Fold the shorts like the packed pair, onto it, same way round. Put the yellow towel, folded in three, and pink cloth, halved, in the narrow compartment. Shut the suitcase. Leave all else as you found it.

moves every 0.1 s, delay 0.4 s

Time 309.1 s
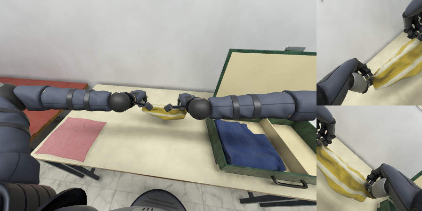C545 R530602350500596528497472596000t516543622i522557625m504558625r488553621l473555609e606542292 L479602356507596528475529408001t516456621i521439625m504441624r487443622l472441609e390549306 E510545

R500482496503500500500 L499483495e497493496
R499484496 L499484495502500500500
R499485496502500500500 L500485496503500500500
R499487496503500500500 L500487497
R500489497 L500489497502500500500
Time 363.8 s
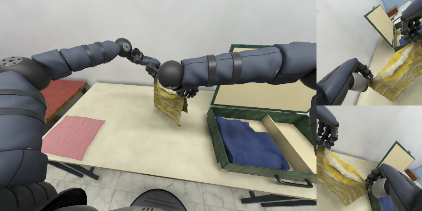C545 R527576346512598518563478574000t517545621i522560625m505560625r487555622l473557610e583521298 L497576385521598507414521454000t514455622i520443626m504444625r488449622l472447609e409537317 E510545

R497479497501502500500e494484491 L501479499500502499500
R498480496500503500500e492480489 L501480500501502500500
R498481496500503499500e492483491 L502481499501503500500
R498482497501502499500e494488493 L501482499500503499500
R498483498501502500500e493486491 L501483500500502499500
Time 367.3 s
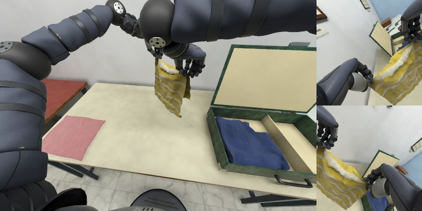C545 R524548342516597520572475565000t517545621i522559625m505560625r487555622l473557610e572497285 L499548384525597505410525465000t514455622i520443626m504444625r488449622l472447609e415528317 E510545

hold
hold
hold
hold
hold
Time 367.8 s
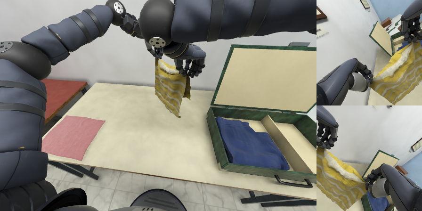C545 R524548342516597520572475565000t517545621i522559625m505560625r487555622l473557610e572497285 L499548384525597505410525465000t514455622i520443626m504444625r488449622l472447609e415528317 E510545

hold
hold
hold
B500500497
B500500492
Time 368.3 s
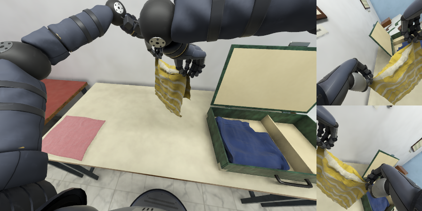C545 R524548342516597520572475565000t517545621i522559625m505560625r487555622l473557610e572497285 L498548384525597505410525465000t514455622i520443626m504444625r488449622l472447609e415528317 E510545

B500500484
B500500476
R502500499500501500500 L502500500 B500500469
L502500500500501500500 B500500463
B500500458
B500500452
B500500446
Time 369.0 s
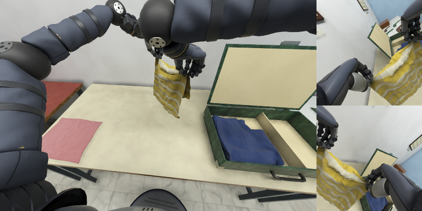C545 R524548341516597520571474565000t517545621i522559625m505560625r487555622l473557610e573497285 L499548384525597505410525465000t514455622i520443626m504444625r488449622l472447609e415528317 E510545

L502499499 B500500441
B500500437
B500500432
B500500428
R501500499 B500500425
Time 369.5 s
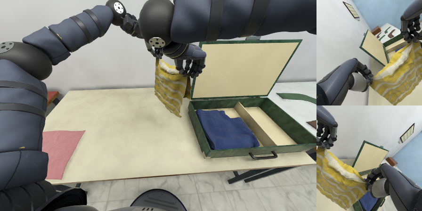C545 R525548341517597520572474564000t516545621i522559625m505560625r487555622l473557610e572497285 L499548384525597505409525466000t514455622i520443626m504444625r488449622l472447609e415528317 E510545

B500500422
L501500499 B500500420
B500500418
B500500417
B500500416
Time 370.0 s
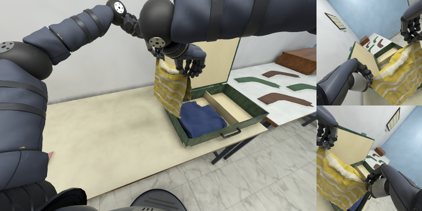C545 R525548341517597520572475565000t516545621i522559625m505560625r487555622l473557610e572497285 L499548384525597505409525466000t514455622i520443626m504444625r488449622l472447609e415528317 E510545

B500500416
B500500417
B500500418
B500500420
B500500423
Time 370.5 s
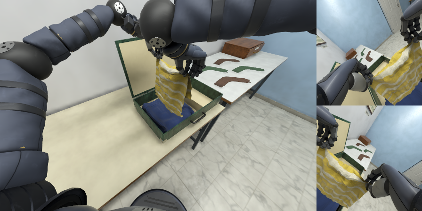C545 R525548341517597520572475565000t516545621i522559625m505560625r487555622l473557610e572497285 L499548384525597505409525466000t514455622i520443626m504444625r488449622l472447609e415528317 E510545

R500499500 B500500426
B500500429
B500500433
B500500437
L499499500 B500500442
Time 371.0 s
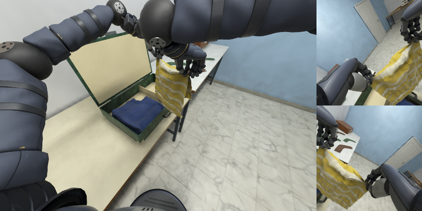C545 R525548341516597520572475565000t515545621i522559625m505560625r487555622l473557610e572497285 L499548384525597505409525466000t514455622i520443626m504444625r488449622l472447609e415528317 E510545

R499500499 B500500447
B500500453
L499500499 B500500460
B500500466
L498500500 B500500472
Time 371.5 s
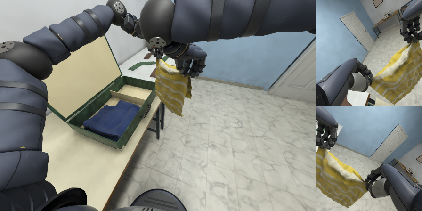C545 R525548341516597520572475565000t515545621i522559625m505560625r487555622l473557610e574497284 L499548384525597505409525466000t514455622i520443626m504444625r488449622l472447609e417528319 E510545

R499499500 B500500478
B500500486
R498500500 L499500500 B500500493
B502500498
B508500500
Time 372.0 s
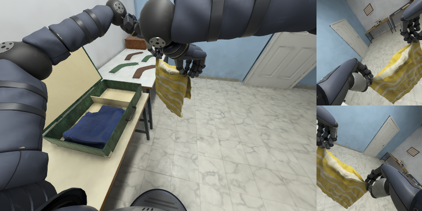C545 R525548341516597520572475565000t515545621i522559625m505560625r487555622l473557610e573497285 L499548384525597505409525466000t514455622i520443626m504444625r488449622l472447609e416528318 E510545

B516500500
B525500500
B534500500
B541500500
L500501502 B547500500
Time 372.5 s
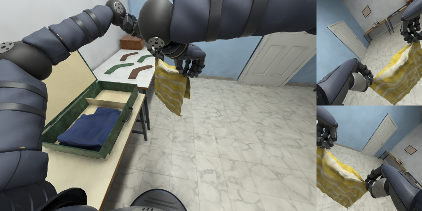C545 R524548342517597520572474564000t515545621i522559625m505560625r487555622l473557610e572497286 L499548384525597505409525466000t514455622i520443626m504444625r488449622l472447609e415528318 E510545

B553500500
B559500500
B563500500
B565500500
B567500500
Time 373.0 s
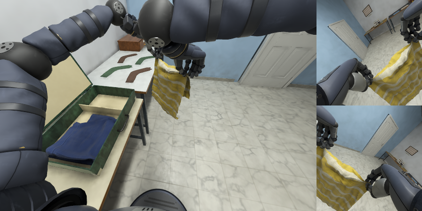C545 R524548341517597520572474564000t515545621i522559625m505560625r487555622l473557610e572497286 L499548384525597505409525466000t514455622i520443626m504444625r488449622l472447609e415528318 E510545

B568500499
B567500499
B565500500
B562500500
B559500500
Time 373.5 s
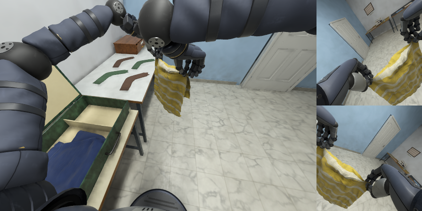C545 R524548341517597520572475565000t515545621i522559625m505560625r487555622l473557610e572497285 L498548384525597505409525466000t514455622i520443626m504444625r488449622l472447609e415528317 E510545

B554500499
B548500500
B541500500
B534500500
B526500500
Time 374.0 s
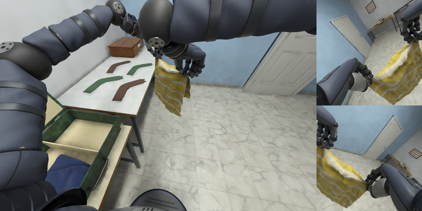C545 R524548341517597520572475565000t515545621i522559625m505560625r487555622l473557610e572497288 L498548384525597505409525466000t514455622i520443626m504444625r488449622l472447609e415528320 E510545

B517500500
B508500500
B502500502
B500500510
B500500520
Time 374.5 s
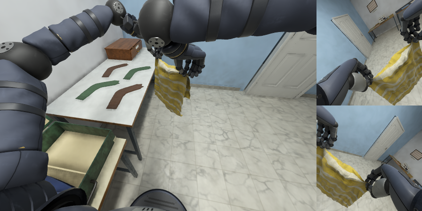C545 R524548341517597519572475565000t515545621i522559625m505560625r487555622l473557610e572497285 L498548384525597505409525466000t514455622i520443626m504444625r488449622l472447609e415528317 E510545

L498500501500499500500 B500500531
R498500502 L497501502 B500500540
L497500500 B500500548
B500500555
R499499498500499500500 B500500562
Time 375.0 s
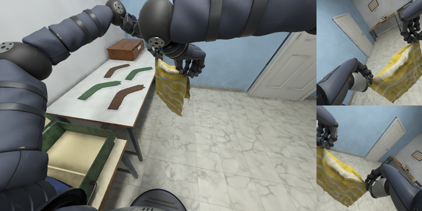C545 R524548342516597520572475564000t515545621i522559625m505560625r487555622l473557610e572497286 L498548384525597505409525466000t514455622i520443626m504444625r488449622l472447609e414528318 E510545

R499500499 B500500568
L499500500 B500500573
R499500500 B500500577
B500500579
L499499499 B500500579
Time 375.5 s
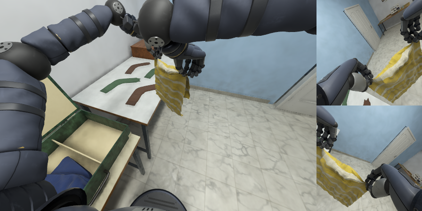C545 R524548342516597520572475565000t515545621i522559625m505560625r487555622l473557610e570497287 L498548384525597505410525465000t514455622i520443626m504444625r488449622l472447609e412528315 E510545

B500500579
B500500578
B500500575
B500500571
B500500566
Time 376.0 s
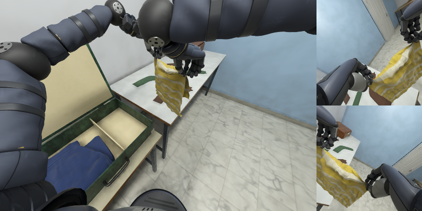C545 R524548341516597520571475565000t515545621i522559625m505560625r487555622l473557610e572497285 L498548384525597505410525465000t514455622i520443626m504444625r488449622l472447609e414528317 E510545

B500500560
L502500499 B500500552
B500500544
B500500535
R502500500 L502499500 B500500525
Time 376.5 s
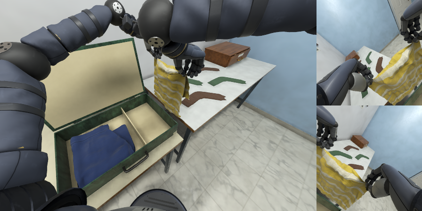C545 R524548341516597520571475565000t516545621i522559625m505560625r487555622l473557610e572497285 L498548384525597505410525465000t514455622i520443626m504444625r488449622l472447609e414528317 E510545

B500500515
R503500499 L503500500 B500500506
hold
hold
hold
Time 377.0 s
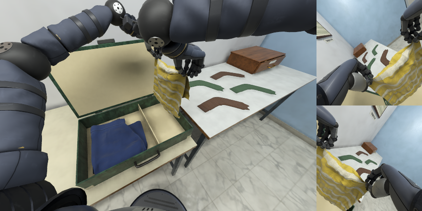C545 R524548342516597520571474565000t516545621i522559625m505560625r487555622l473557610e572497285 L498548384525597505410525465000t514455622i520443626m504444625r488449622l472447609e415528317 E510545

hold
hold
hold
hold
hold
